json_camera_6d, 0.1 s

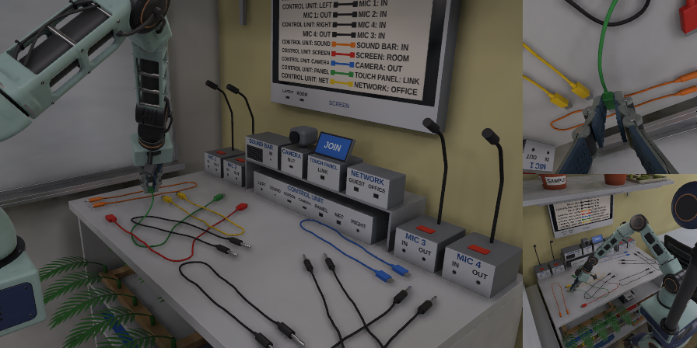R -305 31 1261, -20 62 76, -93 13 -35, 14. Base. Camera 1309, 0 -95 -32
{"arm": {"position": [-0.305, 0.031, 1.261], "rotation": [0.322, 0.770, -0.551, -0.926, 0.134, -0.354], "gripper": 0.014}, "base": [0.000, 0.000, 0.000]}

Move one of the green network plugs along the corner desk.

{"arm": {"position": [-0.323, 0.052, 1.252], "rotation": [0.436, 0.759, -0.484, -0.851, 0.172, -0.497], "gripper": 0.000}, "base": [0.000, 0.000, 0.000]}
